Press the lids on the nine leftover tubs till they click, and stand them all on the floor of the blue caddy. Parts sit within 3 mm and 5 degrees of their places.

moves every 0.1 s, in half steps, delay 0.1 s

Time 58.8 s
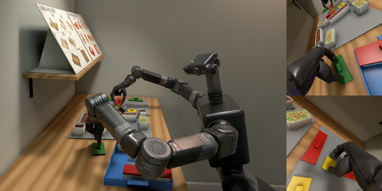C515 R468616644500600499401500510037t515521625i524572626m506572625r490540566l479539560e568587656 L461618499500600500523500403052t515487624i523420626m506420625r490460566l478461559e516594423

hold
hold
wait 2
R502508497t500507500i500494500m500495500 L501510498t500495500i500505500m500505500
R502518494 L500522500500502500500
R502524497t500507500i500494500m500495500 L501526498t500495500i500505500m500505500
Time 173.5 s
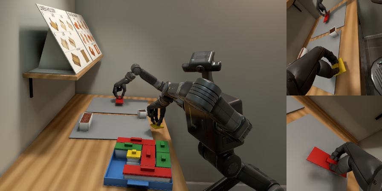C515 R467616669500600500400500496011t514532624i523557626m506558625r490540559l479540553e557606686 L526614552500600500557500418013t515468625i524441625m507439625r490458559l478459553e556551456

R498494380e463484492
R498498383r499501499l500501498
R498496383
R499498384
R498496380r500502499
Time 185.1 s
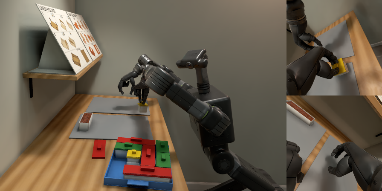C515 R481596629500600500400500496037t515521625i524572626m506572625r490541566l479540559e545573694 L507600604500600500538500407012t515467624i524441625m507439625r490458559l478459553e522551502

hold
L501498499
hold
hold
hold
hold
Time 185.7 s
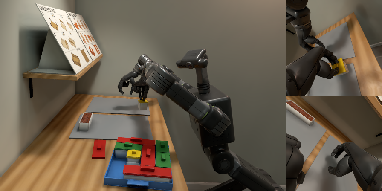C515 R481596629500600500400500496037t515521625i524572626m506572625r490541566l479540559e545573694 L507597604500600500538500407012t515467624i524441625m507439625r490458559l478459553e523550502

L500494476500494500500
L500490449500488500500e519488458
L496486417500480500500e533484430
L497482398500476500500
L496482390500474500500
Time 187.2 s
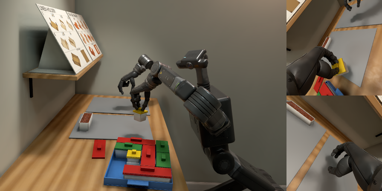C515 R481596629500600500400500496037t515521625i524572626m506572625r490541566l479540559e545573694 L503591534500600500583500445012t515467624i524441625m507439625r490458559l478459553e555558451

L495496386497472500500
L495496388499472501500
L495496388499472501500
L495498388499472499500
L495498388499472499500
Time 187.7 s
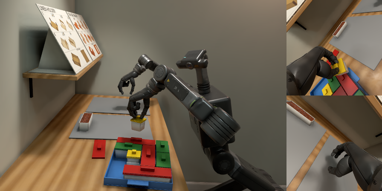C515 R481596629500600500400500496037t515521625i524572626m506572625r490541566l479540559e545573694 L502591505500600500594501467012t515467624i524441625m507439625r490458559l478459553e568572440

L495498386500472500500
L496496387499472501500
L496496387497472500500
L496498390497472500500
L494510396499474499500
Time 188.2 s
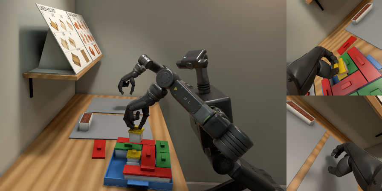C515 R481596629500600500400500496037t515521625i524572626m506572625r490541566l479540559e545573694 L500591475500600500600500492012t515467624i524441625m507439625r490458559l478459553e579583435

L496522403500476500500
L497532425499482501500
L500534449499486501500
L500520476
hold
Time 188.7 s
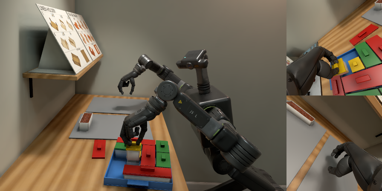C515 R481596629500600500400500496037t515521625i524572626m506572625r490541566l479540559e545573694 L499598455500600500600500509012t515467624i524441625m507439625r490458559l478459553e585590433

hold
hold
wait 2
L502496504
hold
L502496504
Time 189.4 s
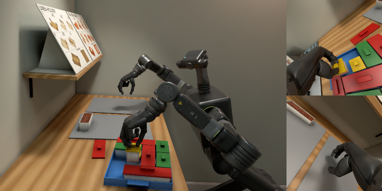C515 R481596629500600500400500496037t515521625i524572626m506572625r490541566l479540559e545573694 L499598455500600500600500509012t515467624i524441625m507439625r490458559l478459553e586591433

hold
hold
L503514505500500503500
L503532508502502504500
L503548505
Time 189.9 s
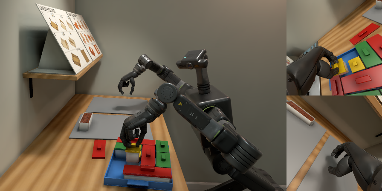C515 R481596629500600500400500496037t515521625i524572626m506572625r490541566l479540559e545573694 L499600456499600500600501509012t515467624i524441625m507439625r490458559l478459553e586591433

L503550503
L503542503
L501530501
L501518501
L501512501
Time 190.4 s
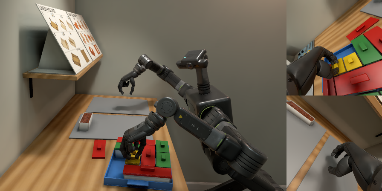C515 R481596629500600500400500496037t515521625i524572626m506572625r490541566l479540559e545573694 L499612456498600501600502508012t515467624i524441625m507439625r490458559l478459553e591596433

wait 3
Lt501496499i499504499
L501496501t500499500i500501500m500501500
Lt500501500i500499500m500499500
L501494501t500501500i500498500m500498500
Lt500502500i500498500m500498500
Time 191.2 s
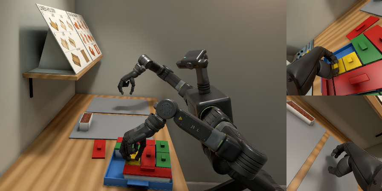C515 R481596629500600500400500496037t515521625i524572626m506572625r490541566l479540559e545573694 L499613456498600501600502508015t514469624i524440626m507438625r490458559l478459553e592596433

L501490501t500502500i500497500m500497500
L502474504t500505500i500493500m500494500r500500501l500500501
L496456510t501509500i500489500m500491500r500500502l500500502
L476454530t501507500r500499503
L456462552499500499500r499499503l500500502e441452506
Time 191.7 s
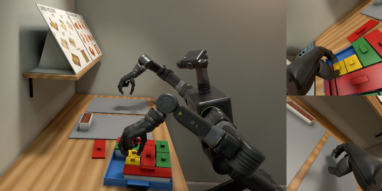C515 R481596629500600500400500496037t515521625i524572626m506572625r490541566l479540559e545573694 L498607457498600501600502508031t514476624i524431626m507430625r490458560l478459555e590594433

L440480570r500500502e430442513
L431490581t500501500m499500500r500500502l500500502e426438517
L430502582500498500500e421446523
L430508585500498500500r500500502l500500502
L431520583500498500500r500501501
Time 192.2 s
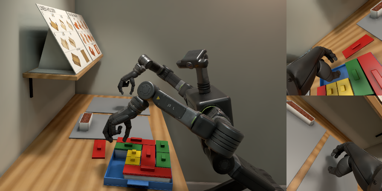C515 R481596629500600500400500496037t515521625i524572626m506572625r490541566l479540559e545573694 L481604476500600500600500509036t515479624i524428626m506428625r490458564l478459557e572580436

L432530579
L438542573500498500500r500501501l501501501
L443550567e431486538
L455546554r500501501
L470536537r500501501l500501501
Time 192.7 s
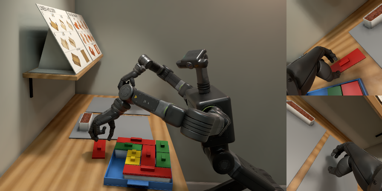C515 R481596629500600500400500496037t515521625i524572626m506572625r490541566l479540559e545573694 L465614495501600500599499510036t515479624i524428626m506428625r490459565l479460559e551574446

L486520519
hold
hold
hold
hold
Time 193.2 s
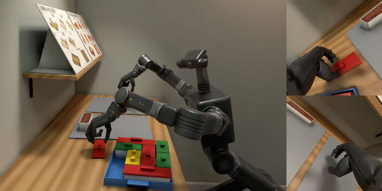C515 R481596629500600500400500496037t515521625i524572626m506572625r490541566l479540559e545573694 L462618499500600500599500510036t515479624i524428626m506428625r490460566l478461560e546574449

hold
L503498497
hold
L501498499
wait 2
L501510501499498499500t500497500i500504500m500502500
L503520503499496499500t500495500i500506500m500504500
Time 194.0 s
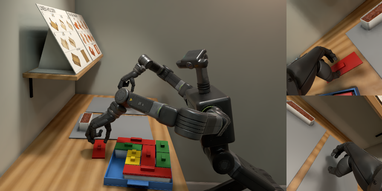C515 R481596629500600500400500496037t515521625i524572626m506572625r490541566l479540559e545573694 L461618498500600500599500510036t515479624i524428626m506428625r490460566l478461560e547574449

L503526503i500506500m500504500
L503520500t500496500i500506500m500504500
L503510500t500496500i500506500m500504500
Lt500496500i500507499m500504500
Lt500496500i500507499m500504500
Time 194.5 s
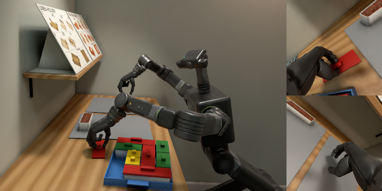C515 R481596629500600500400500496037t515521625i524572626m506572625r490541566l479540559e545573694 L462624499501600499599499512023t515473624i524436626m506433625r490460566l478461560e546576449

Lt500496500i500506500m500504500
Lt500498500i500502500m500505500
Lt500501500i499499500m500505500
Lm500505500
Lm500505500
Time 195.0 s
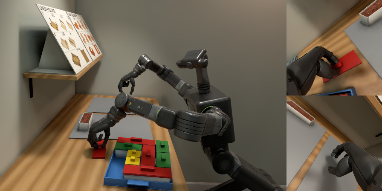C515 R481596629500600500400500496037t515521625i524572626m506572625r490541566l479540559e545573694 L462623499501600499599499512015t515470625i524441626m506440625r490460566l478461560e546576449

Lt501494498i500503499m500501499
L503494500t501485496i499507498m500503498r500500498l501499498
L501476501t502478493i498510497m500506496r500500497
L498454506m500508496l501500497
L491428519i498510496m499509496r500500497l501500497e488468519
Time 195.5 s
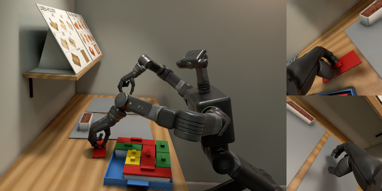C515 R481596629500600500400500496037t515521625i524572626m506572625r490541566l479540559e545573694 L462622499501600500599499512011t515468624i524442625m506442625r490460565l479461558e546575449

L484416536i499511496r500500497e474456536
L473424561r500500497l500500498e456456552
L461446580499502501500r500500497l500500498e444462566
L456472592e439470574
L452486596500502500500r500499497l500499498e437482580
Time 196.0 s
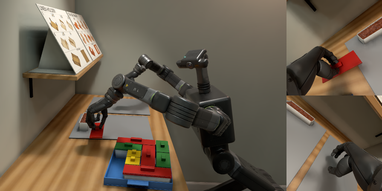C515 R481596629500600500400500496037t515521625i524572626m506572625r490541566l479540559e545573694 L456605510501600499599500511011t515468624i524443625m506442625r490460560l479461555e538566459

L453494598501502501500e440488583
L453496598e444492587
L455496596500502503500r499499498l500499498e450496589
L455498593500504500500e449504597
L452496596e457504603
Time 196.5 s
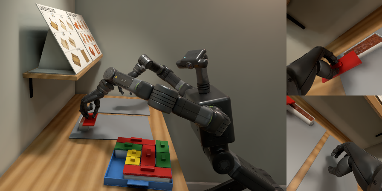C515 R481597629500600500400500496037t515521625i524572626m506572625r490541566l479540559e545573694 L443604535500600499600500510011t515468624i524443625m506442625r490459557l479459552e523562481

L456496592r500498499l500499499
L466500574500502503500
L475498552
L486498525
hold
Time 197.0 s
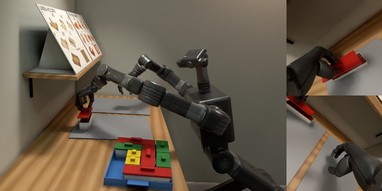C515 R481597629500600500400500496037t515521625i524572626m506572625r490541566l479540559e545572694 L433603557501600499600499507011t515468624i524443625m506442625r490457555l478458550e515564504

hold
hold
hold
hold
L509510505502498507500
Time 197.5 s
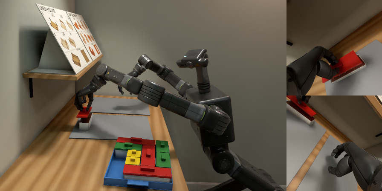C515 R481596629500600500400500496037t515521625i524572626m506572625r490541566l479540559e545572694 L432603558500600499600500507011t515468624i524443625m506442625r490457555l478458550e515564505

L515524510504496514500
L516534509505496512500
L512536505502498507500
L506534502e496510499
L504530501e499508499
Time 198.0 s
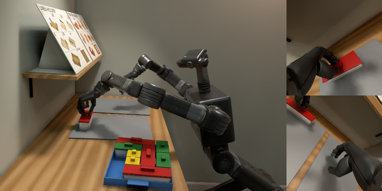C515 R481596629500600500400500496037t515521625i524572626m506572625r490541566l479540559e545572694 L434611560492600501599508510011t515468624i524443625m506442625r490457555l478458550e515566501

L504528498
L504536498i497512495m500510495
L501536499t502482494i497510496m500509496
L501532499
L501516499
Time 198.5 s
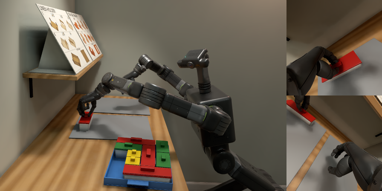C515 R482596629500600500400500496037t515521625i524572626m506572625r490541566l479540559e545573694 L434612560491600502599508510011t515466623i524441626m506440625r490457555l478458550e514566501

L500496497499500499500
L501466499
L503436497
L506418500e511468515
L507430498e509472516
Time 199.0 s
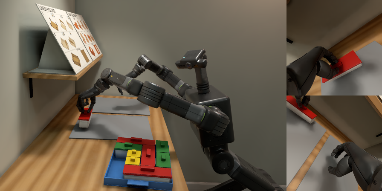C515 R481597629500600500400500496037t515521625i524572626m506572625r490541566l479540559e545573694 L433604560493600501599507510011t515467624i523441625m506441625r490457555l478458550e515564501

L504456498e505484512
Le502494507
hold
hold
hold
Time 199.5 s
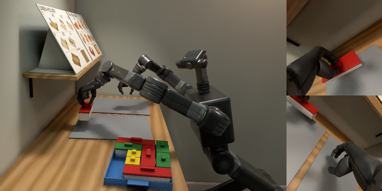C515 R481597629500600500400500496037t515521625i524572626m506572625r490541566l479540559e545573694 L434598560492600501599507510011t515467624i523441625m506441625r490457555l478458550e517560503

hold
hold
hold
L513492477
L526488453500502500500t502481494
L538480424
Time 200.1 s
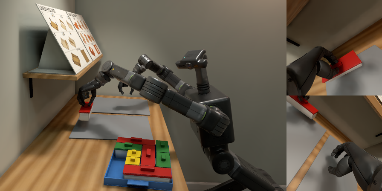C515 R481596629500600500400500496037t515521625i524572626m506572625r490541566l479540559e545573694 L435597559492600501599508510011t515467624i523441625m506441625r490457555l478458550e517560502

L547476408500504500500
L550476398e545494401
L553480395500504500500e551496403
L552484396500504497500e557504406
L552486396500504497500e556512413
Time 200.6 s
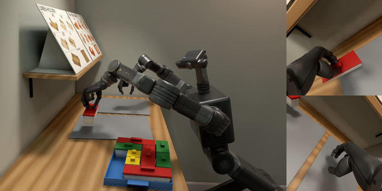C515 R481596629500600500400500496037t515521625i524572626m506572625r490541566l479540559e545573694 L446593536491600501599509507011t515467624i523441625m506441625r490457555l478458550e527558478

L552488396499504499500e560516417
L553492395e565520421
L553494395499504499500e565526427
L552494396e565532432
L552494396500504500500e570536436
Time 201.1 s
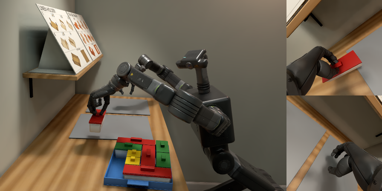C515 R481596629500600500400500496037t515521625i524572626m506572625r490541566l479540559e545573694 L459591509492600501600508504011t515467624i523441625m506441625r490457555l478458550e543563456

L552498396e572536443
L553498395500504497500
L553496398499504499500
L553496398499504499500
L552496399500504500500
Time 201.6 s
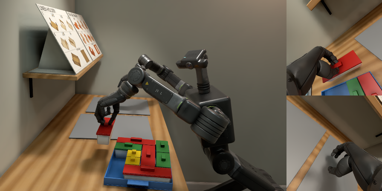C515 R481596629500600500400500496037t515521625i524572626m506572625r490541566l479540559e545573694 L472591482492600501600508500011t515467624i523441625m506441625r490457555l478458550e562573441

L549506402500504500500
L548518406
L538530430499502499500t502480493i499510497
L524534457
L510524482
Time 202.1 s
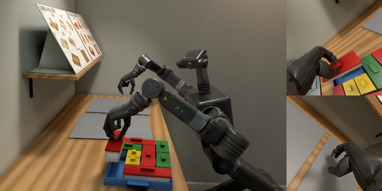C515 R481596629500600500400500496037t515521625i524572626m506572625r490541566l479540559e545573694 L484595458492600501600508498011t515467624i524441626m506441625r490457555l478458550e578585435

hold
hold
hold
hold
hold
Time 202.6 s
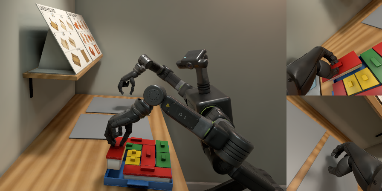C515 R481596629500600500400500496037t515521625i524572626m506572625r490541566l479540559e545573694 L485599455493600501600507497011t515467624i524441626m506441625r490457555l478458550e580587434

L502494504
hold
hold
hold
L502512507501500499500
L502530510501498496500
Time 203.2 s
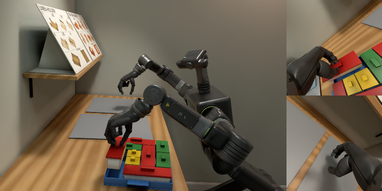C515 R481596629500600500400500496037t515521625i524572626m506572625r490541566l479540559e545573694 L485598456493600501600507497011t515467624i524441626m506441625r490457555l478458550e580587434

L502546507
L503548503
L503542503
L501528501
L501516501
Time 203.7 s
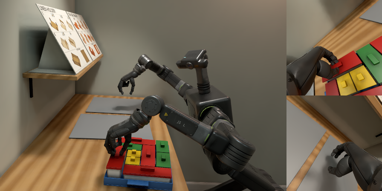C515 R481596629500600500400500496037t515521625i524572626m506572625r490541566l479540559e545573694 L485609457495600501600505498011t515467624i524441626m506441625r490457555l478458550e582590434

L501510501
L503504503
hold
hold
L501498501t502485494i498507497m500506497
L501496501t501495498i499502499m500502499
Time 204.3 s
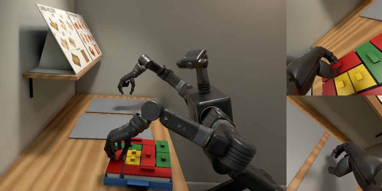C515 R481596629500600500400500496037t515521625i524572626m506572625r490541566l479540559e545573694 L485612457495600501600505498011t515467624i524441626m506441625r490457555l478458550e583591434

L501494501t500501500i500499500m500499500
L501490501t500501500i500499500m500499500
L504478501t500501500i500498500m500498500
L506460500500498500500t500502500i500498500m500498500
L509440492500496497500t500505500i500493500m500494500r500501501l500501501
L515430484498494493500t500509501i500490500m500491500r500501502l501503503e485472508
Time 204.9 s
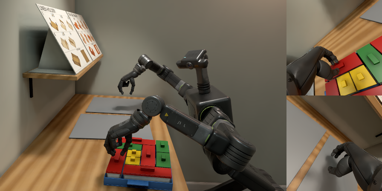C515 R481596629500600500400500496037t515521625i524572626m506572625r490541566l479540559e545573694 L485607456495600502600505499017t514470624i524438626m506438626r490457556l478458550e582590434

L517438481498494493500t500506501r500502506l500501504
L517454483498494493500t501504500r500501504l501501506
L512478489r500503504l501501505
Lr500502504l500500503
Ll500500502
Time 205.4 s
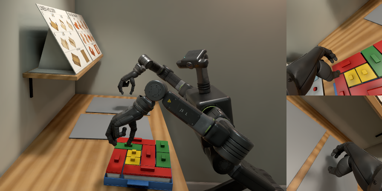C515 R481596629500600500400500496037t515521625i524572626m506572625r490541566l479540559e545573694 L489596452500600500600500503033t515477624i524429626m506429626r490460562l479461557e579585434

Ll500500502
Lr500499501
Lr500499501
Lr500499501
Lr500499501
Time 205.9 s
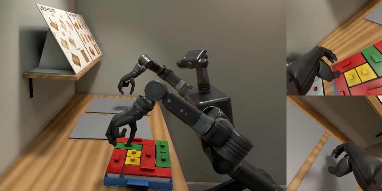C515 R481596629500600500400500496037t515521625i524572626m506572625r490541566l479540559e545573694 L489596452500600500600500503033t515477624i524429626m506429626r490460565l478461560e579585434

L501496501
Lr500500501
hold
hold
hold
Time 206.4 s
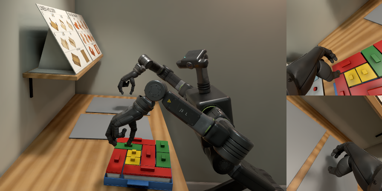C515 R481596629500600500400500496037t515521625i524572626m506572625r490541566l479540559e545573694 L489596452500600500600500503033t515477624i524429626m506429626r490460566l478461560e579585434

done
